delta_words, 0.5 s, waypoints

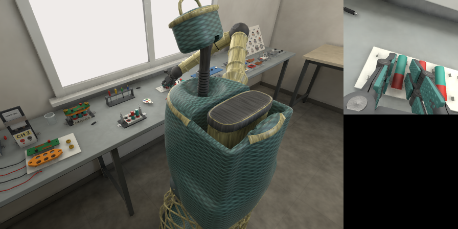R -71 742 1493, -40 70 59, 83 0 56, 29. Base. Camera 1637, -2 58 82, 100 3 0

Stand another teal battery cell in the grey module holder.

R right 1 tipaway 0 close 29
